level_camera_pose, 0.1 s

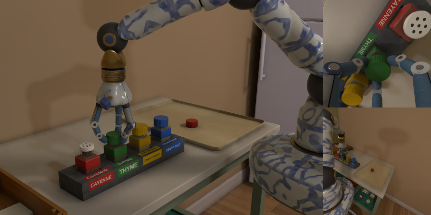R -119 336 843, -1 100 1, -82 -1 58, 38, tips 0 -26 146, 24 14 147, -24 13 146. Base. Camera 444, 0 29 96, 100 0 0
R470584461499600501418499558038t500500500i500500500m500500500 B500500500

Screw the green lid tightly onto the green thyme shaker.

R470584461499600501454499589023t500508497i488495496m512493495
